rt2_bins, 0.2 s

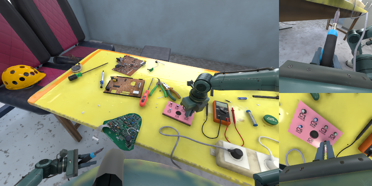R 433 -322 641, 2 0 -100, 15 -99 0, 8. L 365 180 466, 14 -93 -34, -99 -14 -2, 27. Base. Head -10 45. Camera 109 -14 1163, 70 -12 -71, -17 -98 0

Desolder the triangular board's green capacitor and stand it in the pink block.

0 128 128 127 128 128 128 255 128 128 128 128 128 128 254 128 128 128 128 128
